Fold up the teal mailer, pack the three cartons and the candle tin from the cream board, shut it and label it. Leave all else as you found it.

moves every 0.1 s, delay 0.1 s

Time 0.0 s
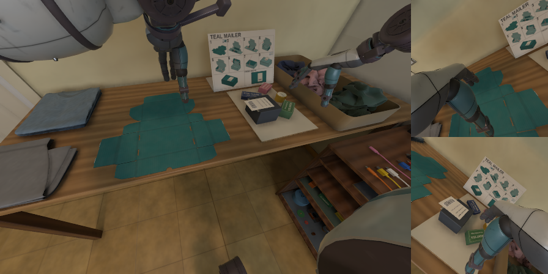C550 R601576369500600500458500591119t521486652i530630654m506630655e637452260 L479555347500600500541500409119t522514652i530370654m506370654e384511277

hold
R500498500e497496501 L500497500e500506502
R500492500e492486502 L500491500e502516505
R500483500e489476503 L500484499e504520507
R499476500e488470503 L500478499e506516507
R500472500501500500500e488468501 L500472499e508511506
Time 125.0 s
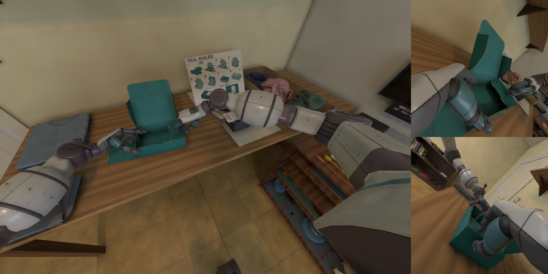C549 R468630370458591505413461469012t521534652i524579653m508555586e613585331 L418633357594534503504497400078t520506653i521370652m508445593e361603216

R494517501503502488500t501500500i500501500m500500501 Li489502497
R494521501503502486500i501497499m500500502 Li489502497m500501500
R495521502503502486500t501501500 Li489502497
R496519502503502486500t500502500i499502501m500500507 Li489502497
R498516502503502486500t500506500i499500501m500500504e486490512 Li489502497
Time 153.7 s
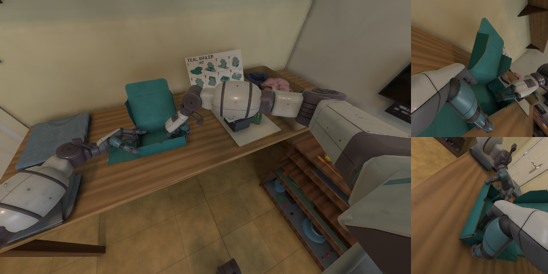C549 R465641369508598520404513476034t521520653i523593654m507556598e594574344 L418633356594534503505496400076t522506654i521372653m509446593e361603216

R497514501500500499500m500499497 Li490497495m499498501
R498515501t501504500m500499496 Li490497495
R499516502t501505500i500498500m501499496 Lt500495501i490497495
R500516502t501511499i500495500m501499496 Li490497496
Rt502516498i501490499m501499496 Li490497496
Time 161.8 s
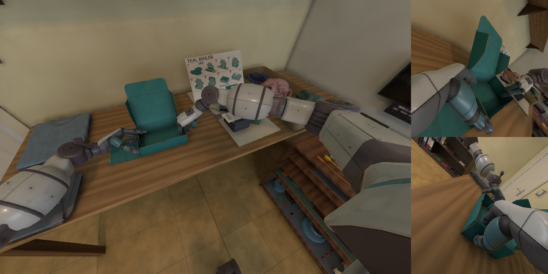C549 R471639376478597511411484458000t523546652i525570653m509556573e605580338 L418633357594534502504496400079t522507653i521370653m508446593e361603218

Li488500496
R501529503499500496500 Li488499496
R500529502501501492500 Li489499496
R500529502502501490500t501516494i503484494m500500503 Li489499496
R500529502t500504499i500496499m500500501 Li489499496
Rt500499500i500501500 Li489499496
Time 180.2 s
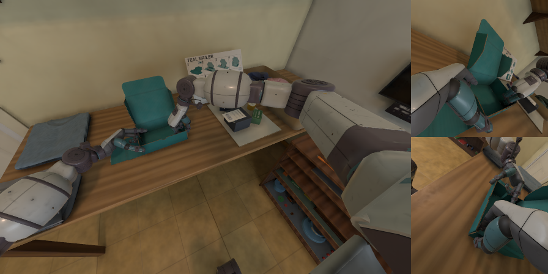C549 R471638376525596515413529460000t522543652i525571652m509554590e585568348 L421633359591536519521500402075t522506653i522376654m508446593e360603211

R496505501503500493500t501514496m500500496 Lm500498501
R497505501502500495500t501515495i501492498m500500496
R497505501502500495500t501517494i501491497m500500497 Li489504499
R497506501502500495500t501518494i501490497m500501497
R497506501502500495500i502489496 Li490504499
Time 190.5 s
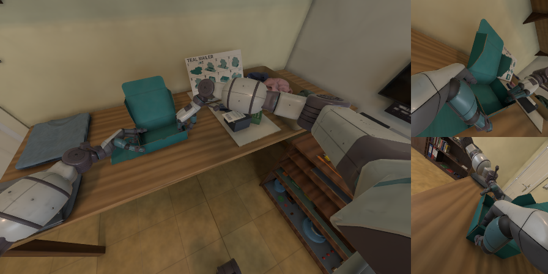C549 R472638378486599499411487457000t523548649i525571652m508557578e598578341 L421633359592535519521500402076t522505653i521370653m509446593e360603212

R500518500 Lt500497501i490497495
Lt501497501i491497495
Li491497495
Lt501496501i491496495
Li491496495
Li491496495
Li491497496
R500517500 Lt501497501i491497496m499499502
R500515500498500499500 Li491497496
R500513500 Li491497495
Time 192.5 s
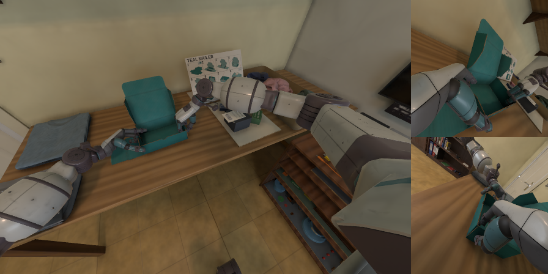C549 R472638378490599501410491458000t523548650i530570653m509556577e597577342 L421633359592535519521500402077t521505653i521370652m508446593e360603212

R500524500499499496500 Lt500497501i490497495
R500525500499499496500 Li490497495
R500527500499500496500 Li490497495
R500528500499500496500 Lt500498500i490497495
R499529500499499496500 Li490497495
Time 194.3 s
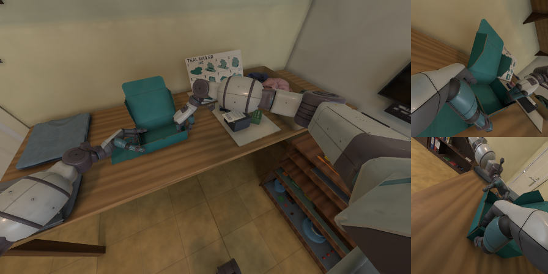C549 R471639378496600504409498458000t522544651i525568652m509556573e595576344 L421633360592535519521500402076t522505654i521371653m508446593e360604212

Li490497496m500499500
Rt501512497i501491497 Li490497496
Rt501510498i501493498 Li490497495
Rt501508498i501495498 Li490497495
Rt501507498i501496498 Lt500499500i490497495
Rt501507498i501497499 Li490497495
Rt501506498 Li490497495
Ri500498500 Li490497495
Rt501506499 Li490497495
Li490496495
Rt500506499i500498499 Lt500498500i490496495
R503527502497500499500i500497499m500500503 Li490496495
R504525502497500500500t500503500i500499500 Lt500498501i490497495
R505522503496500501500t500500499i500501500m500500501 Lt500498501i490497495
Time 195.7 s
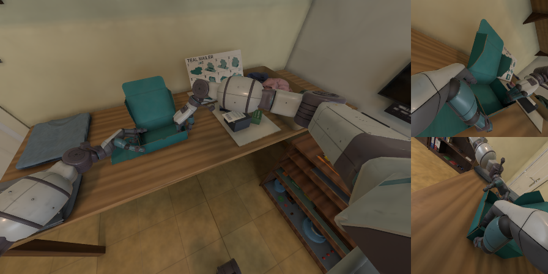C549 R471639378496600505410498457000t522542652i525568653m509556572e595576344 L421633360592535519521500402076t522505653i521370653m508446593e360604212

R506520503t500500499e503505497 Lt500497501i490497495
R507517504496500501500t500502499i500499500e505504496 Li490496495
R508516505t500502500i500499500e505504496 Li490496495
R508515505t501500500i500502500m500499503 Li490496495
R508515505t500496500i499507500m500499503 Li490496495
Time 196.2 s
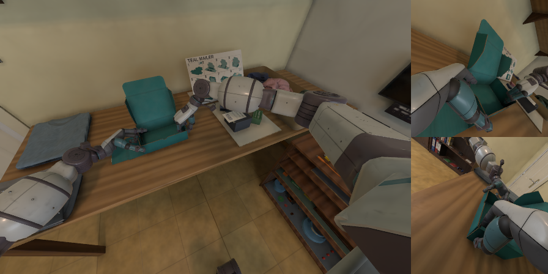C549 R472639378495600503410497456001t521541652i525569653m509556573e596576343 L421633359592535519520500402076t522505654i521371653m508446593e360604212

R508515505498501500500t500490501i498514501m500497509 Li490495495
R508515505t500488501i498517501m500499513 Li490495495
R508515505t500491501i499512501m500498515 Lt499498500i490495494
Ri499505501m499499520
Rm499500516 Li490496495m500499501
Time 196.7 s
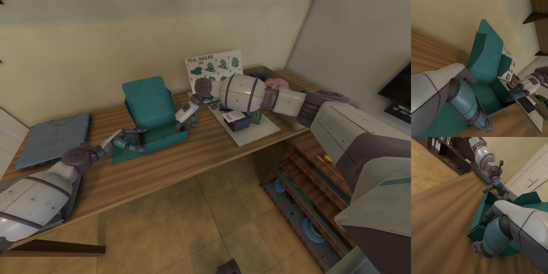C549 R473637379494600504410496457022t522529653i523588654m509555582e597575343 L421633359592535519521500402077t522505654i521370652m508446593e360604212

Rt500499500m499501514 Li490496495
Rm499503516 Li490496495
Rm499503516 Li490496495
R500521502m499504517 Lt500497501i490496495
R499519502m500506516 Li491496495
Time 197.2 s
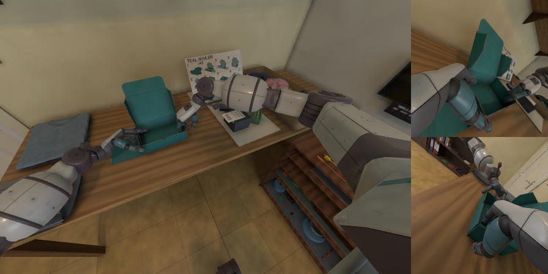C549 R474636379492600503410494457021t521528653i522588655m508551592e598575342 L420633360592535519521500402077t521505654i520370652m509445593e360604212

R498517501m500507515 Lt501497501i491496495m499500501
Rm499507514 Li491496495
Rm499507514 Li491496495
Rm499507513 Li491496495
Li491496495
R495518501 Li491497495
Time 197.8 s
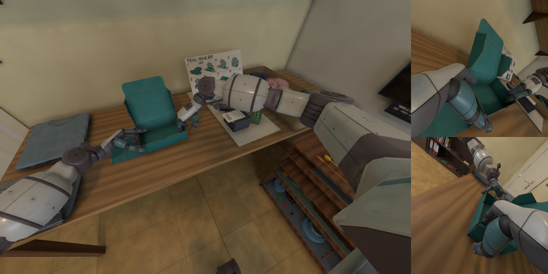C549 R474636379491600503410493458021t521528653i522588655m509552596e599575342 L420633359592535519520500402077t521505654i521370652m508446593e360604212

R495516501m499508511 Li491497495
R495513501 Li491497495
Rm498507509 Lt501497500i491496495
R495513500 Li490496495m500499501
R495513500m499506507 Lt500498500i490496495
Ri500501500m500506506 Lt500498501i490496495
Rm500505505 Lt500497501i490496495
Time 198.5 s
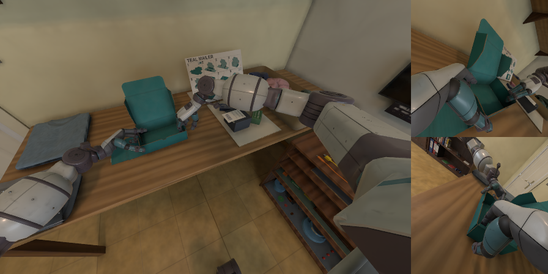C549 R474636379492600502410494458022t521528653i522588655m508554596e599575342 L421633359591535519521500402076t522505653i521371653m508446593e360604212

R496512500m500505504 Li490496495
R496510500 Li490496495
R496508500m499504505 Li490496495
Rm499503505 Li490496495
Li490496495m500498501
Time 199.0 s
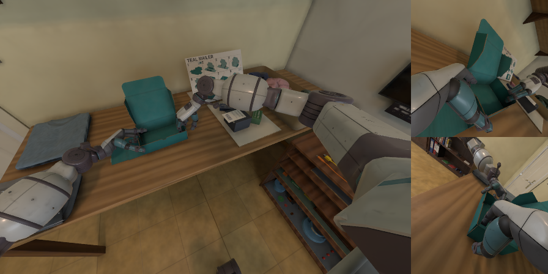C549 R474636379493600502410495458024t521528653i522589655m508557595e598575342 L421633359591535519521500402077t522506654i521371653m508446593e360603211

R497508501 Li490496495
Li490496495
Rm500501504 Lt500496501i490496495
R497506501 Li490496495
R497503501 Li490496495
R498502501m500500504 Li490496495
R498503501m500500503 Li490495495
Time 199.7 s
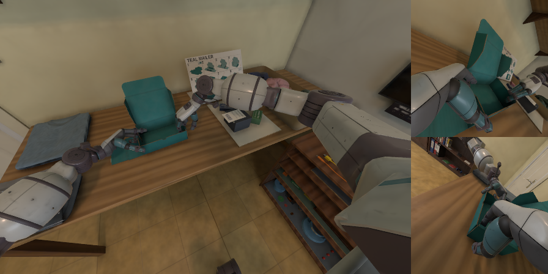C549 R474635378494600502410495457024t521528653i522589655m508557596e598574342 L421633359591535519521500402077t522506654i521371653m508446592e360603211

Rm501499500 Li490495495
Rm501499499 Li490495495
R498504502m500499498 Li490495495
R498502502 Lt500497500i490495494
R497498502m500499498 Li490495494m500499502
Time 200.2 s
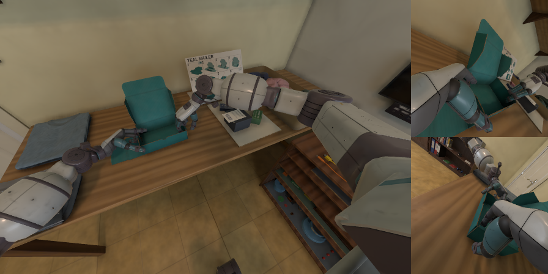C549 R474635378495600502410496457024t521528653i522589655m509556596e598574342 L421633359591536519521500402077t522505654i521370653m508446592e360603211

R496495501m500499498 Li490495495
R497497501i500499500 Li490496495
Li490496495
Li490496495
Lt500497501i490496495
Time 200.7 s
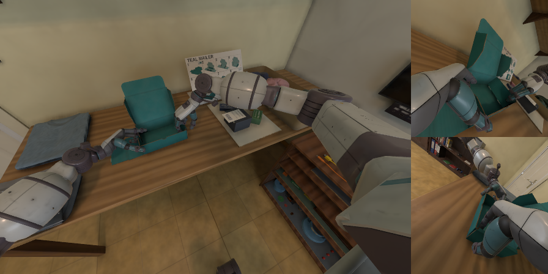C549 R473633378495600502410496457023t521528653i522589655m509554594e598574342 L421633359591536520521500402076t522505653i521370652m509446593e360603211

Rt500499500 Li490496495
R499502502500500499500t500495500i499503499 Lt500496501i490496495
R500502503t500492500i499507499 Li490496495
Rt500489500i499512499 Li490496495
R500503503500500499500t500489500i499513500 Li490496495
Rt500488500i500511500 Li490496495
R500503502t500489500i500509500 Li490496495
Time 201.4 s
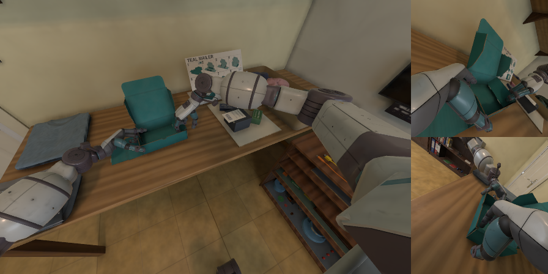C549 R474633378496600502410497457040t521517653i521601654m509554593e598573343 L421633359591536519521500402076t522505654i521370652m509446593e360603211

R500503503500500499500t500493500 Li490496495
Ri500502500 Li490496495
R500502503 Li490496495
R500502503500500499500 Li490496495
R500503503 Li490496495
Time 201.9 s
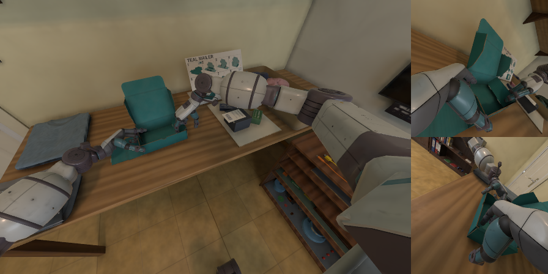C549 R475633378497600502410498457054t521507653i521609654m509554593e598573343 L421633359591536519521500402076t522505654i521370652m509446593e360603211

Re500496501 Li490496495
R500503503500500499500 Li490496495
R500502503 Li490496495
R500506502500500498500t500497500i500503500 Li490496495
R499510502501500498500t500495500i500505500 Li490496495
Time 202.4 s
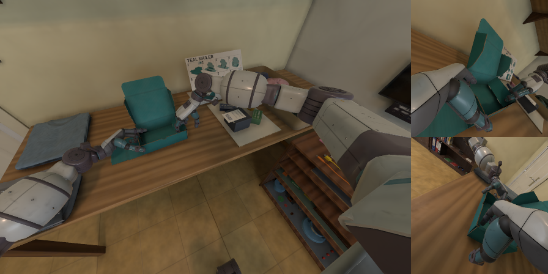C549 R475634379498600503410499457054t521507653i521609654m509554593e597572343 L421634359591536519521500402076t522505654i521370652m509446593e360603211

R498512502501500498500 Li490496495
R499512501501500498500t500501500i500499500 Li490496495
R500513501501500496500t500498500i500501500m500500501 Li491497495
R500513502502500494500t500495500i500505500 Lt500496501i491497496
R501515502502501493500t500491500i500509501m500500503 Li491497496
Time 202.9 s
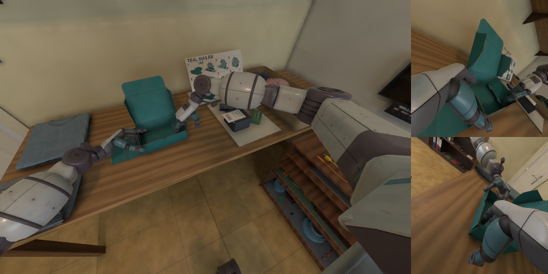C549 R475636379502600506410504457061t521503653i521614654m509554590e596572344 L421634359591536519521500402076t522504654i521370652m509446593e360604212

R502516502502501492500t500492500i501510500 Li491496495
R502517502501500492500i501504500 Li491496495
R502518502501500492500m499501506 Lt500497500i491496495
R503519502502500491500t500496500i500504499 Lt500498500i491497495
R503519502503500489500t500494499i500509497 Li491497495
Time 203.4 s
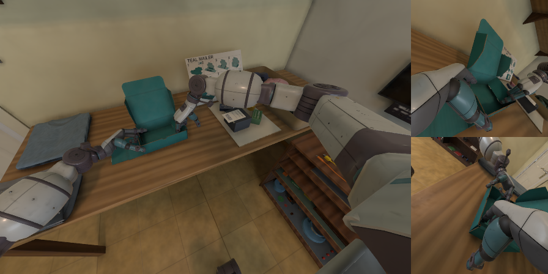C549 R475636380510599510410513458074t521493653i522621655m509553587e593570346 L421634360591535519521500402075t522504654i521370652m509445593e360604212

R504520502503500488500i500510497m500501509 Li491497495
R504521502502501488500i500507497m500500510 Li491497495
R505522502502501487500e485495506 Li491497495
R505523503503501487500m500501512 Li491497495m499500500
R506522503502500490500m500503512 Li491497495
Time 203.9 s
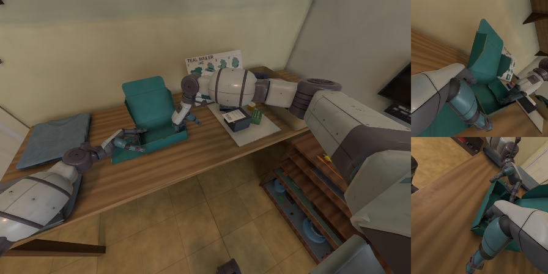C549 R475636380526595518413531461082t521487652i521629653m509551585e586566349 L421634360591535519521500402075t522504654i521370652m509445593e360604212

Rm500504514 Li491497495
Rm499504514 Li490497495
Ri501505498m499505515 Li490497495
Rm499505516 Li490497495
Rm499506517 Li490497495
Rm499506517 Li490498495m500500499
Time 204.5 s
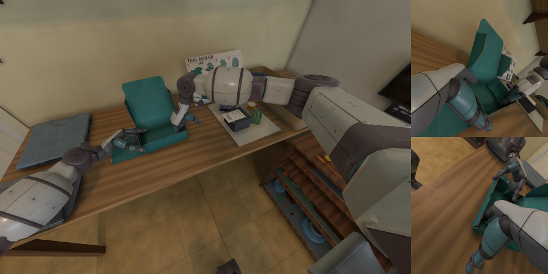C549 R475636380529594520414535462082t521487652i522629653m509551586e586565350 L421634360592535519521500402075t522504654i522370653m508445593e360604212

Rm499507518 Li490498495
R506524503i500504498m499507518 Li489498495
Ri499503498m499508518 Li489497495
Rm498509518
Rm498509519 Li490497495
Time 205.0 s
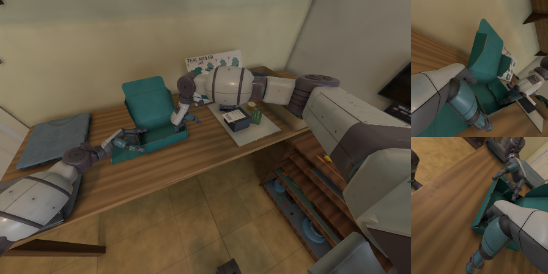C549 R476635380528594521414534462083t521487652i522629653m509551589e586565350 L420634360592535519521500402075t522504654i521371653m508445593e360604212

Rm499510519 Li490497495
Rm500510519 Li490497495
Ri500504498m499510519 Li490497495m500501500
Rm498510518 Li489497495
Li489497495
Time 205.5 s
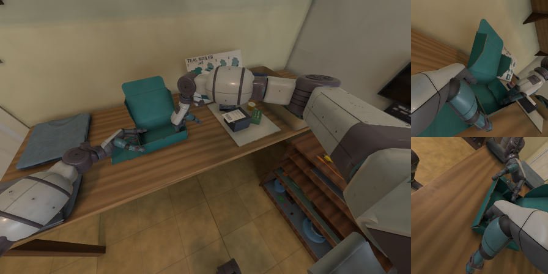C549 R476635380528594521414534462083t521487652i521628653m509553591e587565350 L420634360592535519521500402075t522504654i521370653m508445593e360604213

Li490497495
Li490497495
Ri500505497 Li490497495
Ri500506497 Li490497495m500500499
Ri500507497 Li490497495
Ri500504498m499509517 Li490496495
Ri500501500 Li490496495
Rm499508517 Li490496495
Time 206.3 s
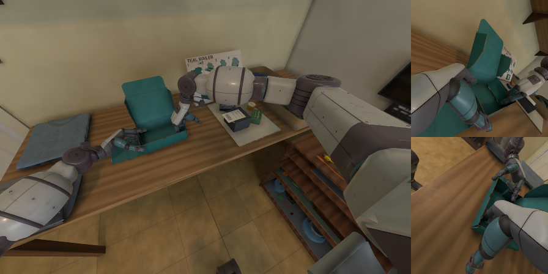C549 R476635380528594521414534462083t521487652i522628653m508554592e587565350 L420633360592535519521500402075t522504654i521370652m509446593e360604213

Li491497495
Li491497495
Li491497495
Li491496495
Lt500497501i491496495
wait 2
Li491497495
Lt500498500i491497495
Rm499507517 Li491497495
Li491496495m499500499
Lt500499500i492496495
Li492496495
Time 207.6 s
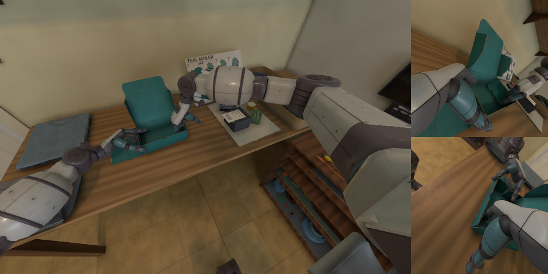C549 R476635380528594521414534462084t521487652i521629653m508553592e587565350 L420633360592535519521500402076t521504654i521370652m508446593e360604213

Li491497495
Li491497495
Li491497495
Lt500498501i491497496
Rm500507516 Li491497496
Lt500497501i491497496
Li490497495
Lt500498500i490497495
Li490497495
Lt500499500i491497495
Li491497495
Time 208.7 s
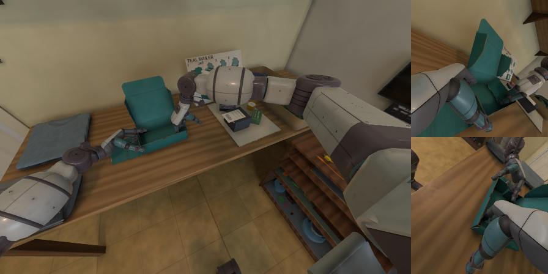C549 R476635380528594521414534462084t521487652i521629653m510553592e587565350 L420634360592535519520500402076t521505654i521370653m508446593e360604213

Li491497495m501500500
Li490497495
Li491497495m500500501
Rm498506515 Li491496495m500500501
Li491496495
Li491497495
Li492497496
Li492497496
Li492497496
Li492497496
Li492497496m499499501
Li492497496
Li492497496
Lt500499500i492497496
Li491497496
Li491497496
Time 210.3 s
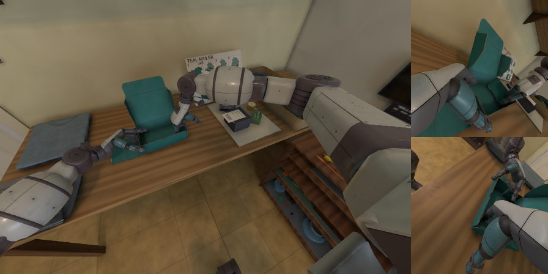C549 R476635380528594521414534462083t521487652i521629653m508553592e587565350 L420634360592535519521500402076t521505654i521370653m508446593e360604212

L499513502495497496500i491497495
L500513503495495496500i491497495
L501513504495494497500i491497495m500499500
L501514504495493497500i491497496
L501514504495493497500t501498501i491497496
L501514504495493496500t501497501i491497496
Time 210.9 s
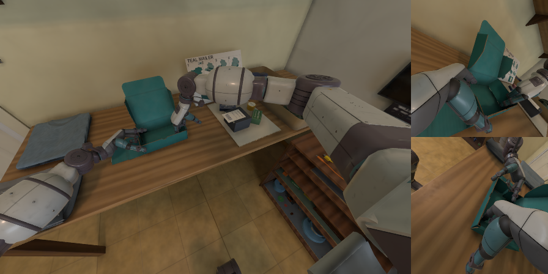C549 R476635380528594521414534462083t521487652i521629653m508553592e587565350 L421633360590535525526500404078t521506653i522370653m509446593e359602211

L501514505495493496500t502495501i491497495
L502514505495493496500i490496495
L502514504495494496500i490496495
L500514504t503494502i490496495m499500502
Ri500499500 Li490496495
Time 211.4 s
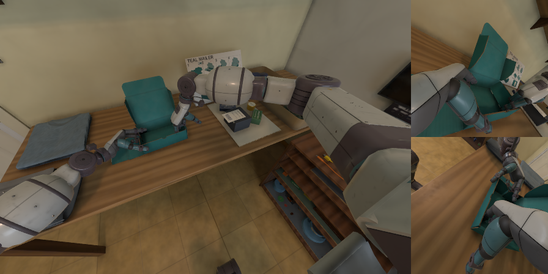C549 R476635380528594521414534462083t521487652i521629653m508553592e586565350 L422633361588535532535500406077t520506653i522371653m509445592e357599211

Li490496495
Li489496495
R505525503t501501500i500494502m500503508 Li489496495
R504522503t501504501m500502503 Lt503495501i489496495
R503519503t500507501m500501502 Li488496495
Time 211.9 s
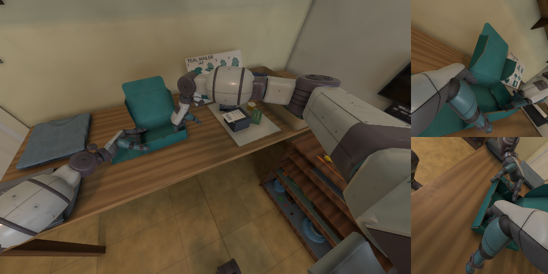C549 R475635380528594521414534462081t521488652i521627653m509553591e586565350 L422634361588535532534500406077t521506654i522371653m508446593e357599211

R503514502t500509501 Li488496495m500499500
R503509502t500511500 Lt502496501i487496494
R503506502t500511500m500501505 Li487495494m500498501
R502504502t500510500 Li487495494
Rt500510500 Lt502495501i487495494
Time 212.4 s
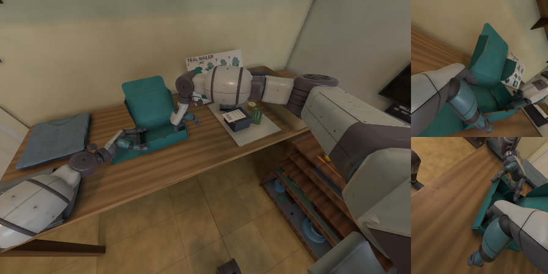C549 R476635379531593520415536462065t522503653i521624654m509554590e585564349 L423633361588536532535500406077t521507653i522371653m509446592e357599210

Rt500511500 Li487495494
R501506501t500511500 Li487494494
R501506501499500500500t500501500i500495501
Rt500499500i500493502m499500500 Lt503495501i488494493m499498503
Rt500500499i500491501m500500499 Li488494494
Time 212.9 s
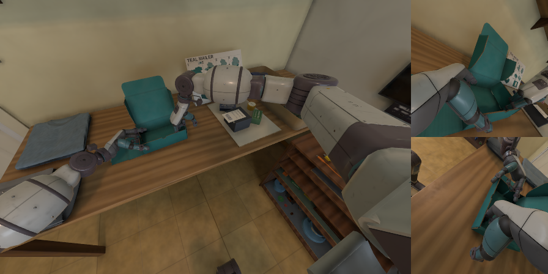C549 R476635379531593519415536462053t522515653i521622655m509554591e585564349 L423633361588536533535500406077t521506653i521371653m509446592e357599210

Rt500502500m500500498 Li487495493
R500506502499500500500 Lt502496501i487495494
Rt500502500i501497500m500500499 Li487495494
R500506502499500500500t500503500i501497500 Li487495494
R500505502499500500500i501497500 Li487495494
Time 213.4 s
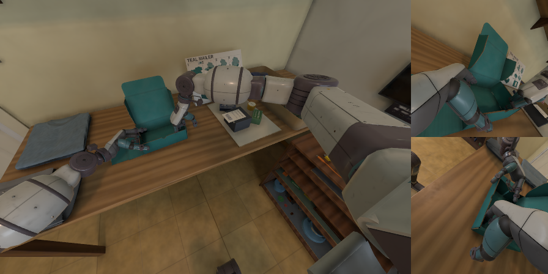C549 R475635379530593519415535462048t522516653i521615656m509555589e585565349 L423633361587536533535501406076t522505653i521370653m508446593e357599210

Rt500503500i500497500 Li487495494
R501505502499500500500t500503500i500496500 Li487495494
Li487495494
R500505502t500502500i501496500 Li487495494
R500505502499500500500t500502500i501496500 Lt501497501i486495494
